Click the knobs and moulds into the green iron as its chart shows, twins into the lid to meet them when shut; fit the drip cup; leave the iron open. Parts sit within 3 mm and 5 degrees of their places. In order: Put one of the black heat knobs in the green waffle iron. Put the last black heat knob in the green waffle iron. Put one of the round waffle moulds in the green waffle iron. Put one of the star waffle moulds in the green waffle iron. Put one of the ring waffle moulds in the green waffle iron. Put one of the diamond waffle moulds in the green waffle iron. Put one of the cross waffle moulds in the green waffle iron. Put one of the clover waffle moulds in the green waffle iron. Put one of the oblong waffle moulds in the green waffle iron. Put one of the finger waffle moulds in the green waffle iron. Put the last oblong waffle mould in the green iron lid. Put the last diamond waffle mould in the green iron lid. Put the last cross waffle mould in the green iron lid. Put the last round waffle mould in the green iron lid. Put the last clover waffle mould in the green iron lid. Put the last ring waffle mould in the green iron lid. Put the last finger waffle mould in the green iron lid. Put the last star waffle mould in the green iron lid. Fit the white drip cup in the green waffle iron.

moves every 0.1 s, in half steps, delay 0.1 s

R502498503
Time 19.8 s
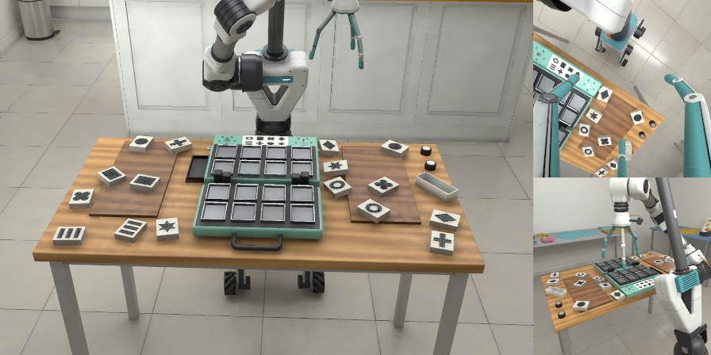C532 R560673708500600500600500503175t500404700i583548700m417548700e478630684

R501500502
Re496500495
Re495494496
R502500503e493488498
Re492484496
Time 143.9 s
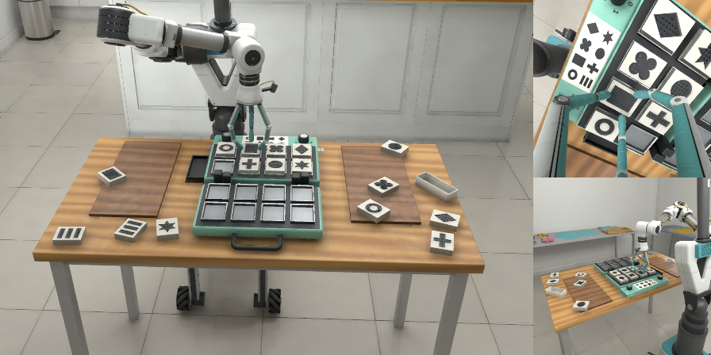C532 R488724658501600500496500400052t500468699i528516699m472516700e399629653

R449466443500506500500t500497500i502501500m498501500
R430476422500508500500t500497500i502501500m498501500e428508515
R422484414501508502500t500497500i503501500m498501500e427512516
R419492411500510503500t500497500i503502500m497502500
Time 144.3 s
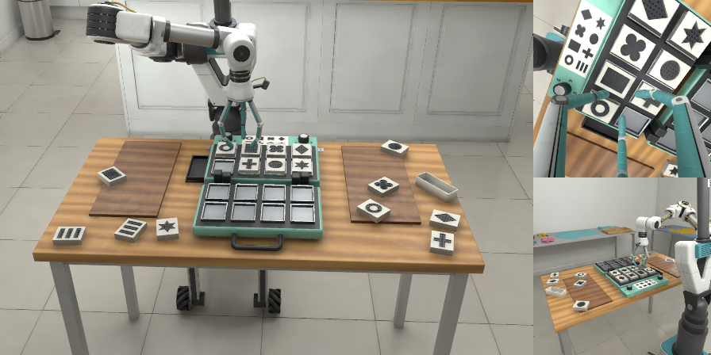C532 R480719649501600500493500400057t500465699i530517699m470517700e389629655

R418496409498510501500
R417498408498510501500t500497500i503502500m497502500
R418496409498508501500
R419496411498508501500t500496500i503502500m497502500e456522511
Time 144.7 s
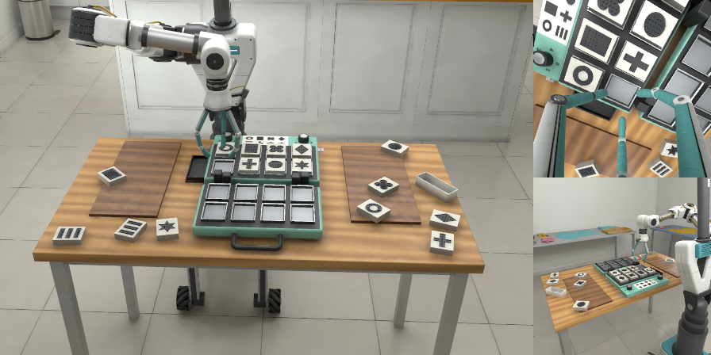C532 R465718632501600500487500401064t500461699i533519699m467519699e377633658

R418498409498510501500e460520510
R420498408498510501500t500496500i504502500m496502500e466520506
R418496409498510501500e469522506
R419498411498508501500t500497500m497501500e475522504
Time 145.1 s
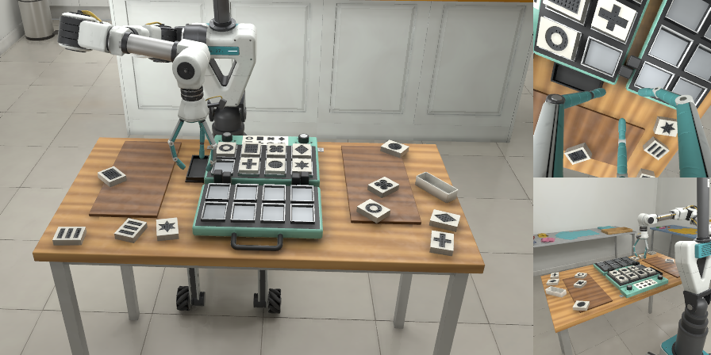C532 R449718615501600500482500402072t500457699i536521699m464521699e369636660

R420500408498508501500e483522501
R418498409498510501500t500499500e490520497
R418498409498510501500
R418502409498510501500
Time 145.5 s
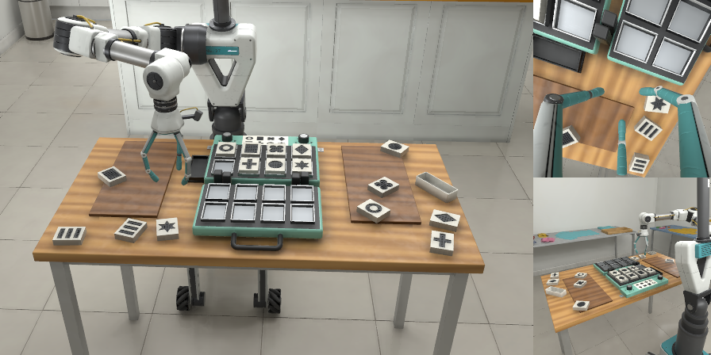C532 R434718599501600500476500403077t500454699i538522699m461522699e366640661

R419508411498508501500
R422520414498508501500
R428530419498508501500e522532476
R447544440498508501500e519532478
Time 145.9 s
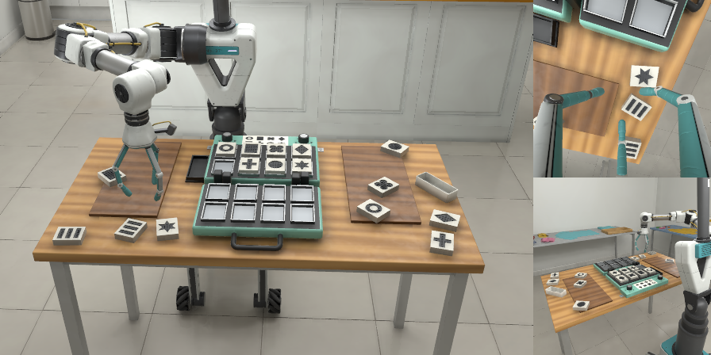C532 R419720582501600500471501404077t500454699i538522699m461522699e367645658

R466548463498506501500
R485542484
R495528494498502501500
R501514502
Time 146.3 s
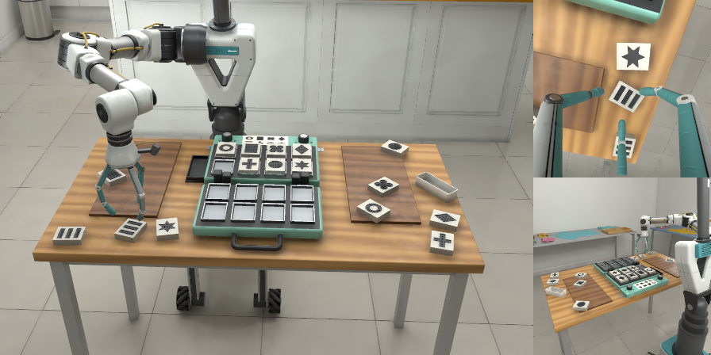C532 R411728573501600501467501406077t500454699i538522699m461522699e369650656

R502506503
hold
hold
hold
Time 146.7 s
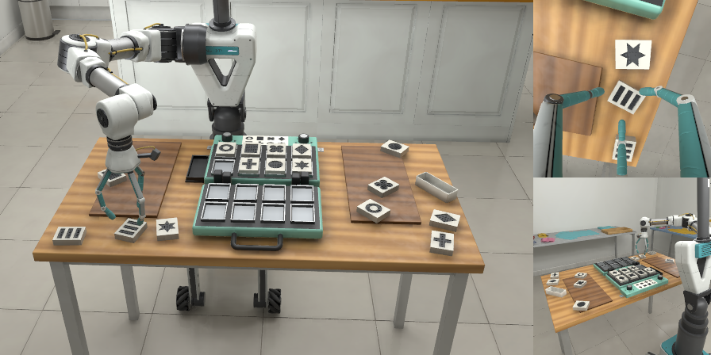C532 R411731573500600500467500406077t500454699i538522699m461522699e369651655

hold
hold
hold
R504496502
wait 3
R502518503
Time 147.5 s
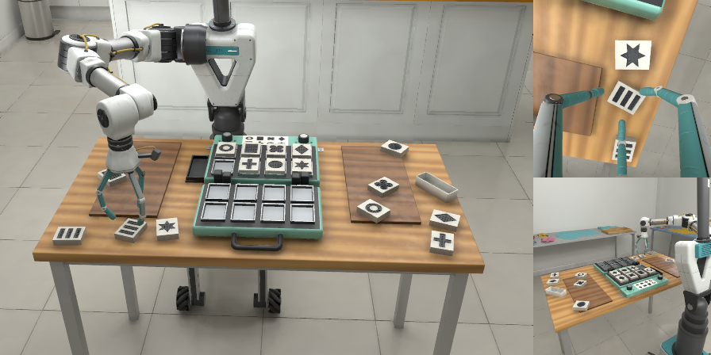C532 R411730573500600500467500406077t500454699i538522699m461522699e369651655

R504540502t500503500i499499500m502499500
R504554502t500504500i495497500m506497500
R504548502t500502500i499499500m502499500
R502528503e504514495
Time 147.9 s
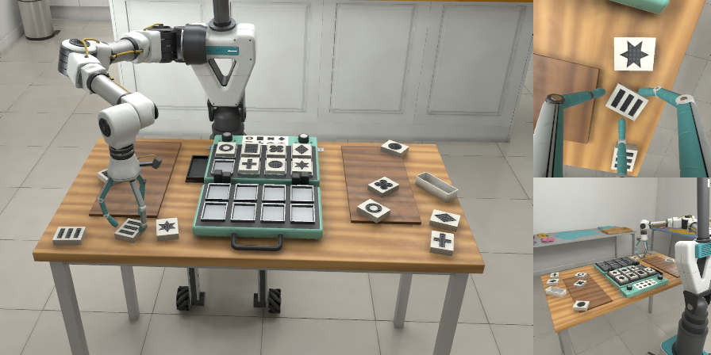C532 R411738573500600500467500406070t500458699i536520699m464520699e369654655

hold
R502500503m499501500
Rt500503500i498499500m503499500
Rt500508500i493496500m508496500
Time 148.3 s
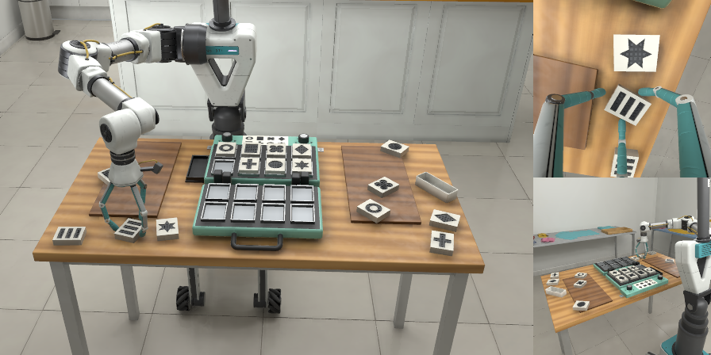C532 R412740573500600500467500406072t500457699i537521699m463521699e368655655

Rt500501500i498499500m502499500
Rt500506499i491495499m508495499
Rt500510498i484492497m515491497
Rt500516497i479489495m521488495
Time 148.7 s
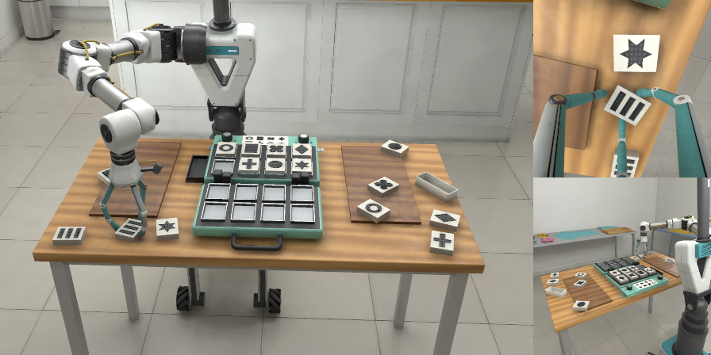C532 R412740573500600500467500406061t500464699i533518699m467518699e368655655

hold
Rt500509498
Rt500508498
R501498502i480492495m521492495
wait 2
R502480503
R504460505
R513430513500496500500
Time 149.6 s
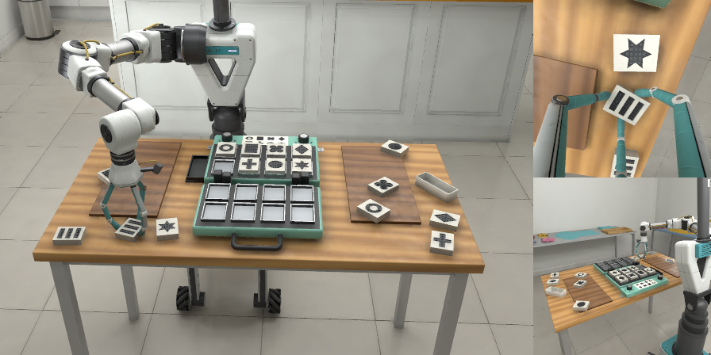C532 R411740573500600500467500406055t500469698i532516699m468516699e368655655

R523410527500492500500
R541406547500490500500e497452515
R557416567500490500500
R570438582500490500500
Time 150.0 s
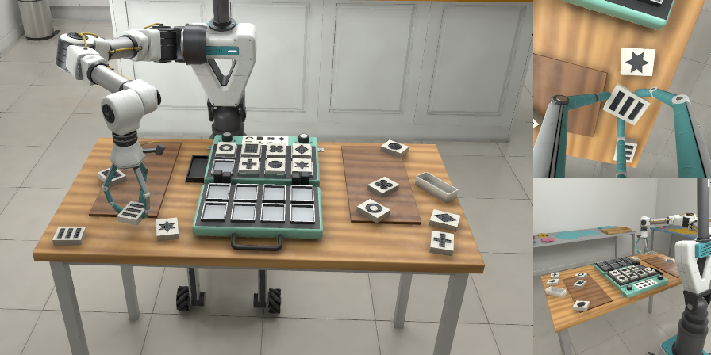C532 R415727577500600500470500404055t500469698i532516699m468516699e367648657

R578458592500490500500
R580478595501488502500e494478512
R581488596501488502500e499480508
R584492597500488500500i480493495m521493494e502482506
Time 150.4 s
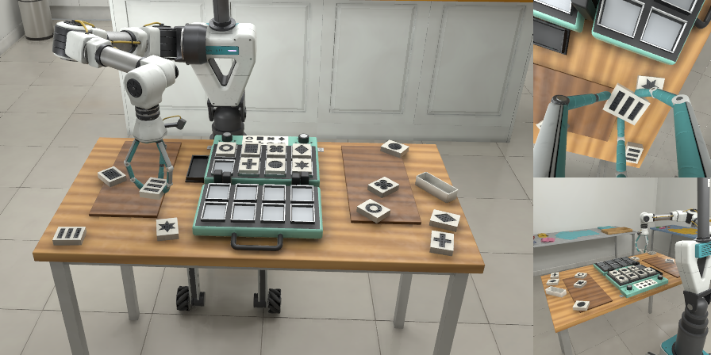C532 R428718592500600499477499403055t500469698i532516699m468516699e365642660

R585496598502490499500e508484501
R584496597502490499500e516482498
R583498598502490499500
R583500598502488499500
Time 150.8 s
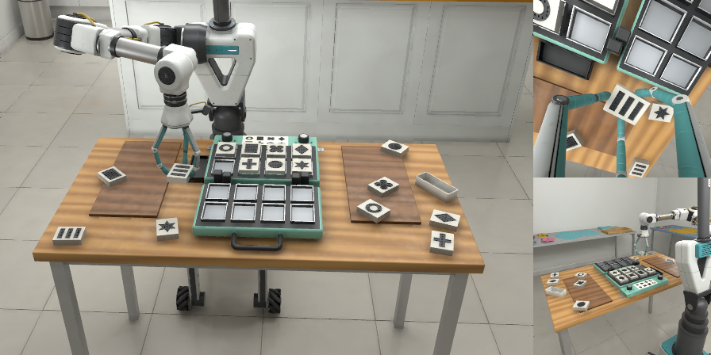C532 R443718610500600499484499401055t500469698i532516699m468516699e367637661

R583500598502488499500
R584502597500488500500e539482488
R579506590500490500500
R568512579500492500500
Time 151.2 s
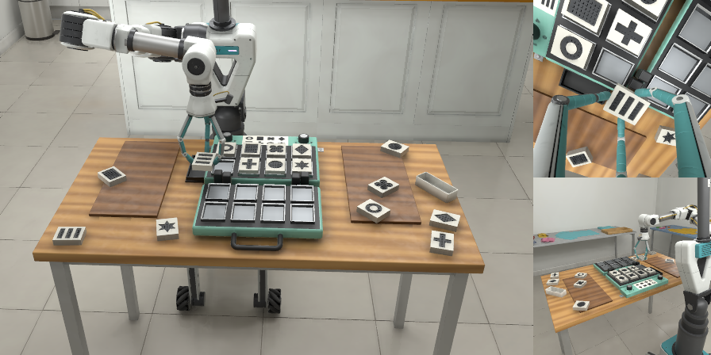C532 R457718627500600499491499400055t500470698i532516699m468516699e373634660

R549520561502494499500
R530522535502496499500i479493495m521494495
R514516515
R504510505
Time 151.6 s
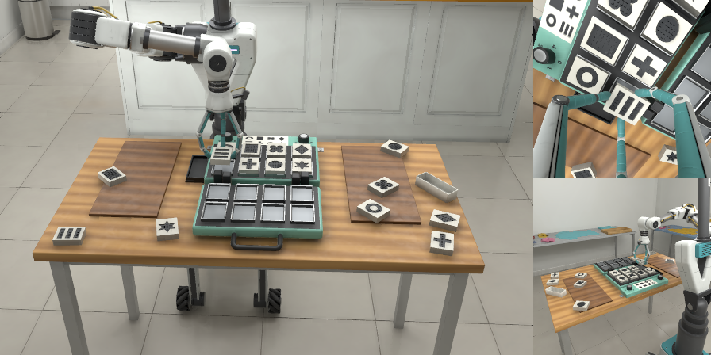C532 R467722638500600499495499400055t500470698i532516699m468516699e379633657

R501506502i478494495m521493495
R501504502
hold
Rt500507499
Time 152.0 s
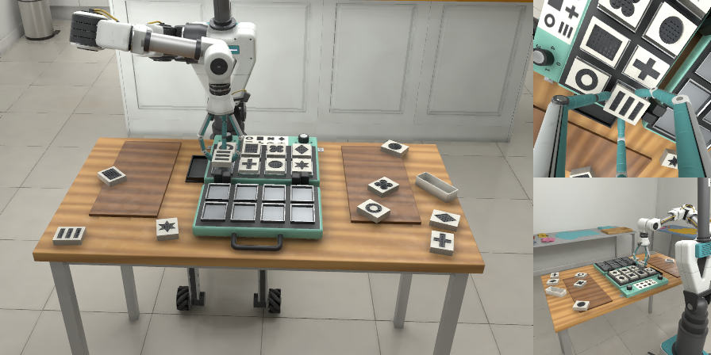C532 R468724639500600500495500400055t500470697i532516699m468516699e379634656

hold
Rm522493495
hold
hold
R501508502499498498500
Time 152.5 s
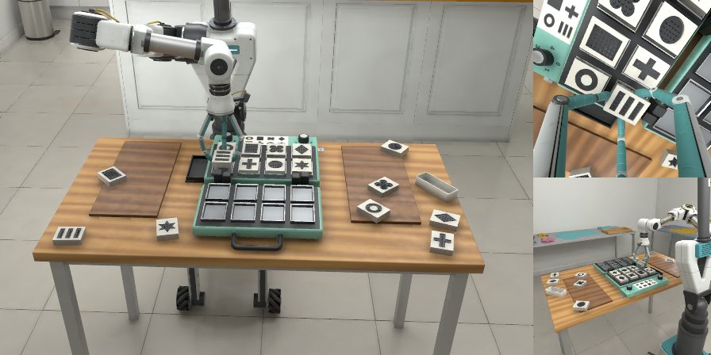C532 R468724639500600500495500400055t500470698i532516699m468516699e379634656

R503520500497498500500
R500524500497498500500m522494495
R503520500
R501512502
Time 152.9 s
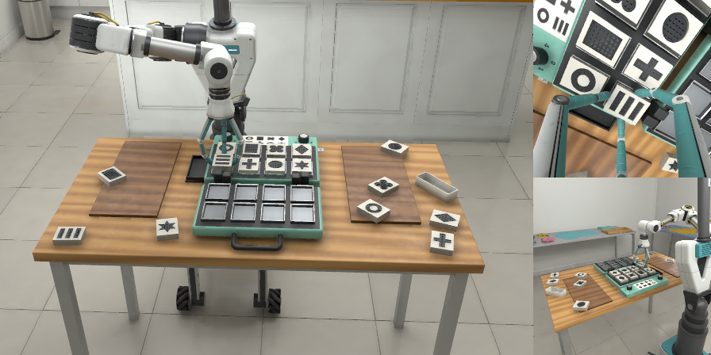C532 R468727638501600499496499400055t500470698i532516699m468516699e379636656

R502508503t500505499i483496497m516495497
Rt500502500i494498499m506498499
Rt500499500i501500500m499500500
R501498502t500499500i501500500m499501500
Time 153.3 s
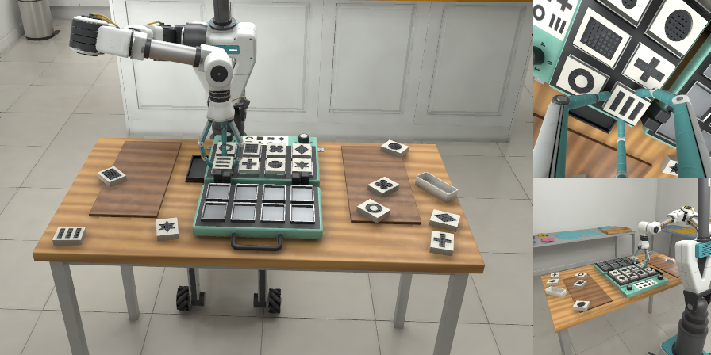C532 R468729638501600498496498400056t500469698i532517699m468517699e379637655

Rt500498500i501501500m499501500
Rt500498500i501501500m498501500
Rt500493500i504503500m496503500
Rt500493501i503504500
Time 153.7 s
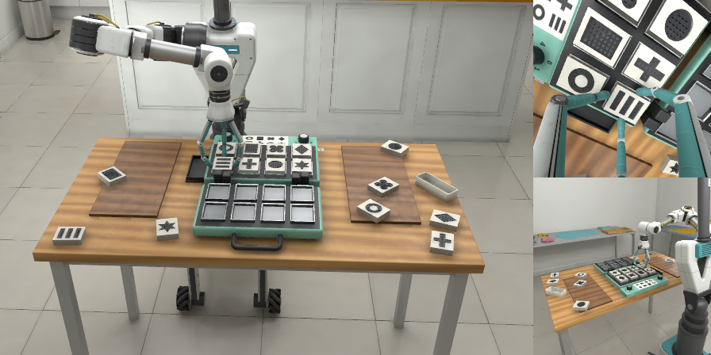C532 R468729638501600498496498400061t500467698i535517699m466518699e379637655

Rt500494501i502503500m499502500
Rt500497501i499501500
R502496503t500497501
R502488503t500497501i499500500
R502480503i499500500m501500501e498488504
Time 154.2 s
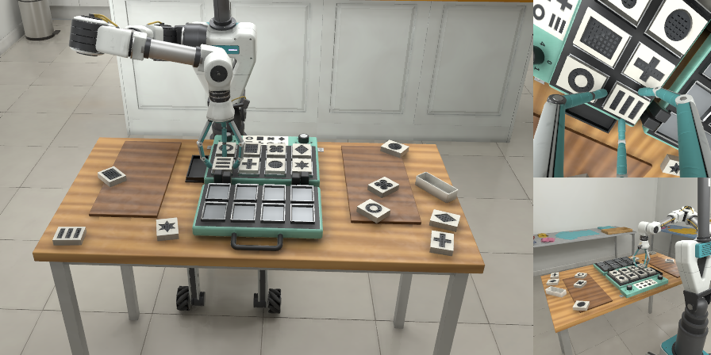C532 R468729638501600498496499400069t500461699i536520699m464520699e379637655

R502476499e499486506
R502476496t500503500i498499500m502499500
R503484490501500502500t500509500i493496500m507497500
R501492489t500501500i499500500m502499500
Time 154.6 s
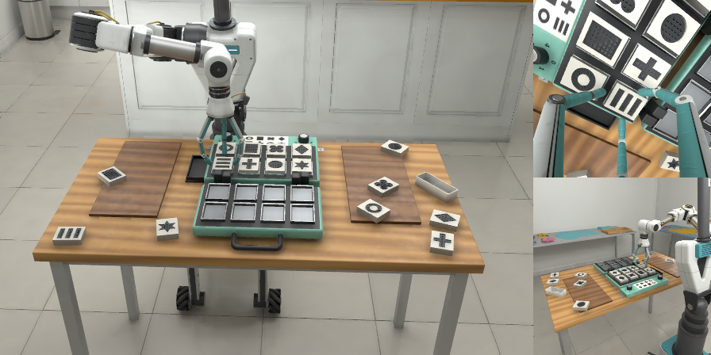C532 R468725638501600498496498400069t500459700i536520699m465520700e379635656

R501498489503500500500t500505499i492496499m508495499
R502502493t500503500i498499500m502499500
R502512496t500505500i496498500m504498500
R503522500t500504500i497498500m502499500
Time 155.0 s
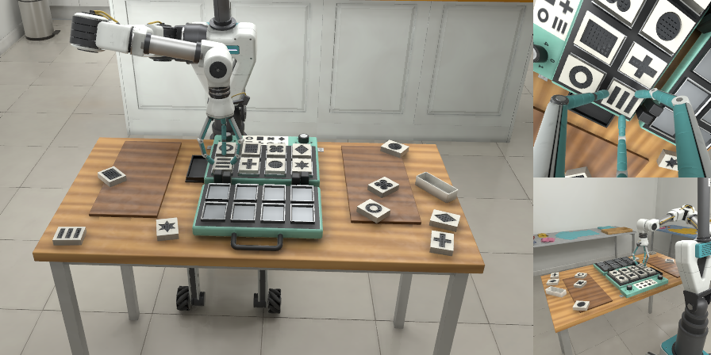C532 R468725636501600500496500400054t500466699i529517699m472516699e379635656

R501530502t500506499i492495499m509495499
R502534503t500513497i484491496m516491496
R501538502501500502500t500518496i479488494m523487494
R502532499
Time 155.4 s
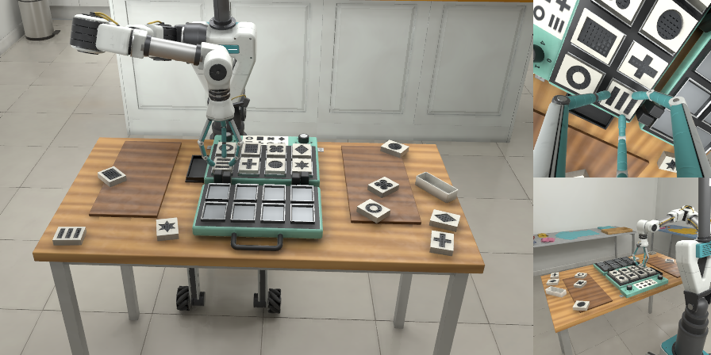C532 R468727636501600499496500400045t500468698i521512698m473516698e380636655

R500508493t500509500i498499500m505497499
R500486490t500500502i513507504m487507504
R500482493t500495503i520511506m480511506
Rt500492502i516509504m484509504
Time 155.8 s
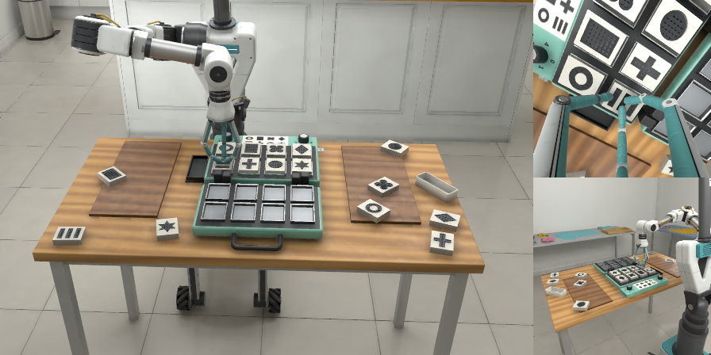C532 R468727636500600502497502400022t500475697i512507696m488507695e380637655

hold
hold
hold
hold
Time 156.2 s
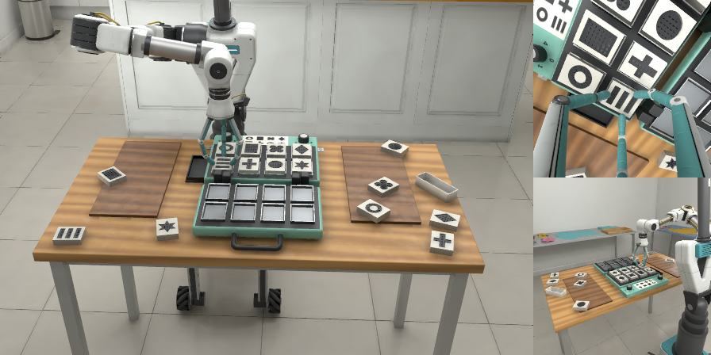C532 R468725636500600500497500400051t500468699i528516699m473516699e380636655

hold
R496482501
R484468502500496500500t500497500i503502500m497502500e481486515
R453460501500488500500e451490528
